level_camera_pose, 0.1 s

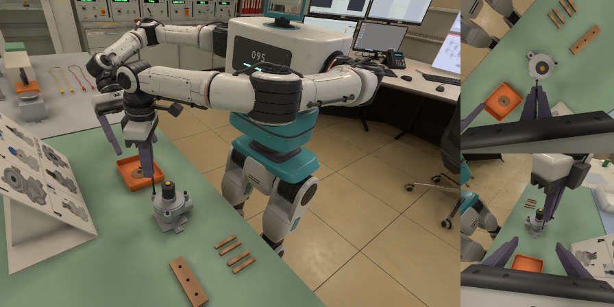R -244 436 645, 48 70 -52, -74 0 -68, 100. L -184 451 541, 0 100 0, 2 0 -100, 4. Base. Camera 612, 5 57 82, 100 -8 0
R439609411548570448426500432100 L454613385500600500502500400004 B500500500

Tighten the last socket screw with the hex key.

L454613386500600500473500404000
